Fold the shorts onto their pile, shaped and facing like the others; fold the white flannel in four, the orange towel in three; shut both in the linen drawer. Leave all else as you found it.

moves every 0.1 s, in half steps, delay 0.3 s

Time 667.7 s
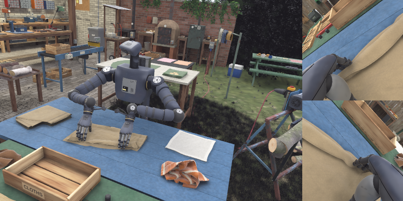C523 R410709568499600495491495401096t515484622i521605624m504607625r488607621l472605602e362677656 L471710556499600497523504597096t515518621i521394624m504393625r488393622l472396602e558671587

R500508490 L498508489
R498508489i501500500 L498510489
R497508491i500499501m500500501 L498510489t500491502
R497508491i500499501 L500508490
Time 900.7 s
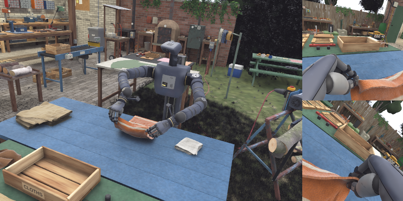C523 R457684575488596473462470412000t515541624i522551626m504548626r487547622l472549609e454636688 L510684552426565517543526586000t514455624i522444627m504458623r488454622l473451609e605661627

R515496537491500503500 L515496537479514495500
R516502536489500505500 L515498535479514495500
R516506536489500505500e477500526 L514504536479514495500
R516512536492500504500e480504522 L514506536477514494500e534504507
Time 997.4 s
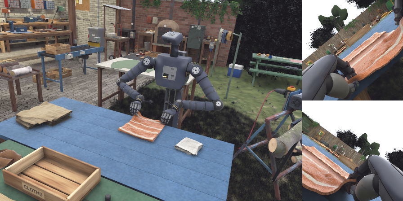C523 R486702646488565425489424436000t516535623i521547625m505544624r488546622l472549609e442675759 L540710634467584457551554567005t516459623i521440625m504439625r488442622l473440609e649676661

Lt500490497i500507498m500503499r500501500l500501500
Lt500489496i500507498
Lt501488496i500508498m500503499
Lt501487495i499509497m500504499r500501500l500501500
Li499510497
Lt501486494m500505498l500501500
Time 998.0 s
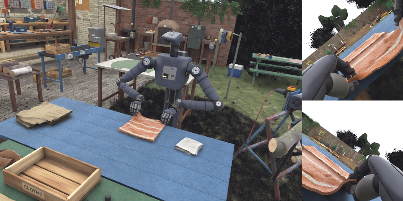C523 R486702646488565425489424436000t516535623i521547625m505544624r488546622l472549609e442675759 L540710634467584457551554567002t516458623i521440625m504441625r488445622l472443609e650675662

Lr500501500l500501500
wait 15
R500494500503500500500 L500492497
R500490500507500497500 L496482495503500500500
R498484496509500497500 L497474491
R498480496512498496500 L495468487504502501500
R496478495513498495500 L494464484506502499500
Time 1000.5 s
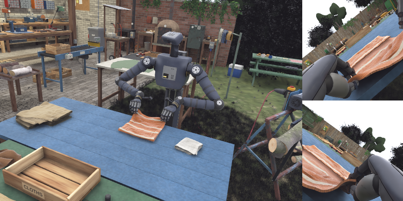C523 R486698646491573432487431428000t516535623i521547625m505544624r488546622l472549609e440672757 L539702631467586461552551569002t516458623i520441625m504442624r488446622l472444609e649673658

R495480489516498494500 L490468476507500500500
R495480489518500491500 L488470475511500498500
R495480487521500490500 L489472470515500496500
R493480483523500492500 L487474469516500494500
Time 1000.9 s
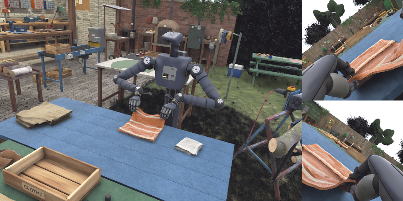C523 R485693644495581442485442420000t516535623i521547625m505544624r488546622l472549609e436667752 L537694626467588465552548571002t516458623i520441625m504442624r488446622l472444609e647669652

R489482480524502490500 L487474466516498494500i500510497
R489484478522502489500 L485476465519498494500
R488484475522502489500 L486478464517498493500
R488486475521500490500 L487480466516500494500e478472472
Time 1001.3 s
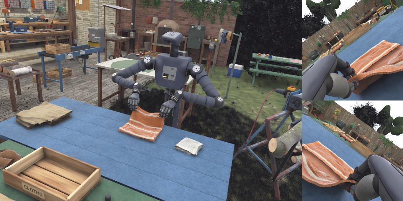C523 R484690642500588453482454413000t517535623i521547625m505544624r488546622l472549609e433662745 L535689621469591473553540575002t516458623i520441625m504442624r488446622l472444609e644664647

R490488479518500491500 L488484468515500496500t501485494
R493490483515502493500e497478473 L489488473511498498500
R495492487511502495500 L492490480507498497500
R497496493 Ll500501500
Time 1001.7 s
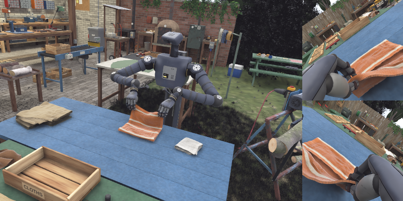C523 R482687637507595468479470407000t517535623i521547625m505544624r488546622l472549609e432657737 L532685614474595485554527580002t516458623i521441625m504442624r488446622l472444609e639659640

R498498499503500500500 L500498497
L500500500500500500500
hold
hold
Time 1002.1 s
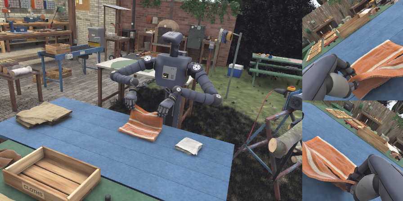C523 R481686634510597476477479405000t517535623i521547625m505544624r488546622l472549609e431653733 L530683610476597491554521581002t516458623i521441625m504442624r488446622l472444609e636656638

hold
R500500500
hold
B501500500
B508500500
B523500500
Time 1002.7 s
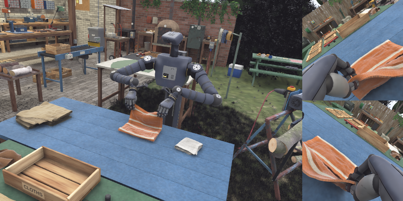C523 R481685634510597477477479405000t517535623i521547625m505544624r488546622l472549609e431653733 L530683610476597491554521581002t516458623i521441625m504442624r488446622l472445609e636656638

B538500500
B548500500
B549500500
L500500500 B543500500
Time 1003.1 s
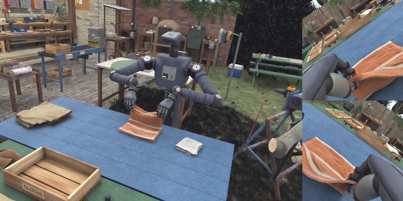C523 R479684630510597476477479405000t517535623i521547625m505544624r488546622l472549609e430653729 L528682605475596490554522581002t516458623i521441625m504442624r488446622l472445609e634656634

B530500500
hold
hold
hold
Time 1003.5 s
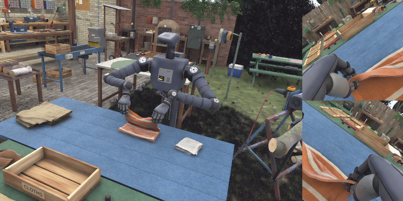C523 R470686610510597477477480405000t517535623i521547625m505544624r488546622l472549609e421653711 L519683585476597491554521582002t516458623i521441625m504442624r488446622l472445609e626656616

hold
R498504496500500500500
R498504496
hold
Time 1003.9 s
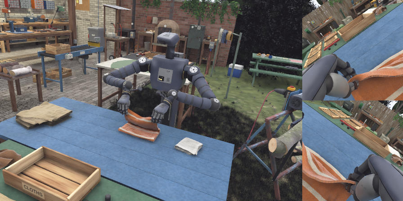C523 R470685610510597476477479405000t517535623i521547625m505544624r488546622l472549609e420653708 L519682586475596491554522581002t516458623i521441625m504442624r488446622l472445609e624656613

hold
hold
hold
hold
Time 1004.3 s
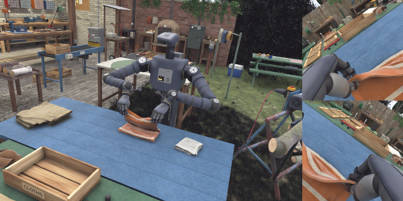C523 R469686609510597476477479405000t517535623i521547625m505544624r488546622l472549609e420653708 L519683585476597491554521582002t516458623i521441625m504442624r488446622l472445609e624656613

R498500499504500498500 L500500497504500498500
R500500497509500497500 L499500494509498494500
R497502493515502496500 L497502491515498493500
R495504489519502494500 L496504488517498493500
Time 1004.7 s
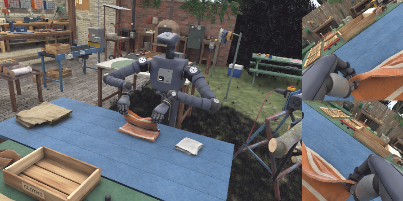C523 R469686609510597477477480405000t517535623i521547625m505544624r488546622l472549609e420653708 L519683585476597491554521582002t516458623i521441625m504442624r488446622l472445609e624656613

R495506489520502492500 L497508483520498489500
R495506489523502492500 L495508482521498488500
R495508489525504493500 L494508484524498487500m500504499
R494508488525504493500 L494510484524498487500
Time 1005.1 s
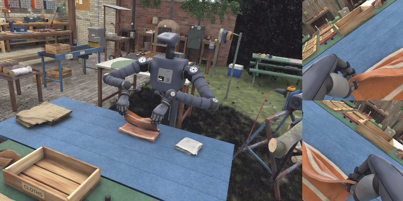C523 R469686608514598488475492403000t517535622i521547625m505544624r488546622l472549609e421652704 L519684583481598502554509584002t516458623i521441625m504442624r488446622l472445609e621655611

R495510487523502492500 L495512482522498489500i499510497r500501500
R495512487523502492500 L497514483521498488500
R494512488525502493500 L496514485521496488500m500504498
R494512488525502493500 L494514484522496489500t501484493i500511496
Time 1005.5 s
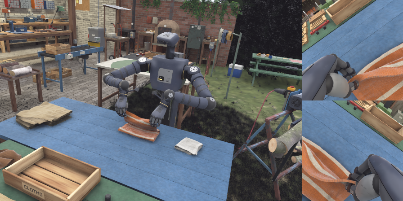C523 R468688606520598505473511404000t517535622i521547625m505544624r488546622l472549609e423650697 L518686580490598519552489585002t516458623i521441625m504442625r488446622l472445609e615653608

R494514488523502492500 L494516484522498489500
R494516488523504492500 L494518484521498488500
R494516488523504492500 L494520484521498488500
R495518487525502493500 L494522484522496489500
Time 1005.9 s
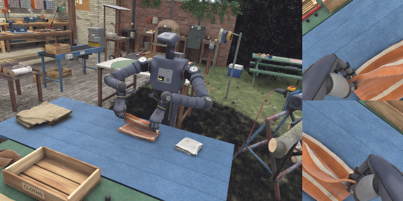C523 R467691604526594522473529408000t517536622i521547625m505544623r488546622l472549609e426649690 L517689577498594535549471582001t516458623i521442625m504443624r488447622l472445609e607652606

R493520485525502493500 L494524484522496489500
R493522485523504492500 L493526485521498488500
R494522488522504493500 L495526487521498488500
R494520491519502494500 L495524487517498490500t502482492i499511496m501505498
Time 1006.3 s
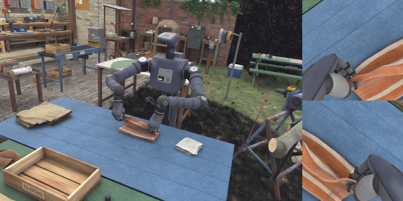C523 R466694602532587538474547416000t517536622i521547625m505544623r488546622l472549609e431649682 L516693574505586550544453577001t516459623i521442625m504443624r488447622l472445609e598651605

R496516492516502494500 L495520489513498492500t501484494i499510497m501504499
R497514493512502496500 L497516493511498495500
L500508497507498497500t501483493
R500502500 Li499510496m500505498r500501500l500501500
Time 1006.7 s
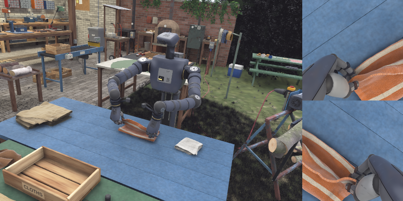C523 R465699600538578550475561425000t517536622i521547625m505544623r488546622l472549609e437648675 L515699572511578562538439569001t516459623i521442625m504443624r488447622l472445609e587649605

hold
R499500502500500500500
R500500500
hold
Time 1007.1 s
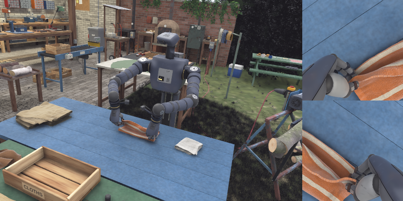C523 R465700599539575553475564427000t517536622i521547625m505544623r488546622l472549609e440648672 L515700571511575566536435567001t516459624i521442625m504443625r488447622l472445609e582649605

R502494504 L502494504497500500500
R503488509497500500500 L505486511496500502500
R505484513493500503500 L509480516495500504500
R506480516491500503500e474494523 L510476521493500503500
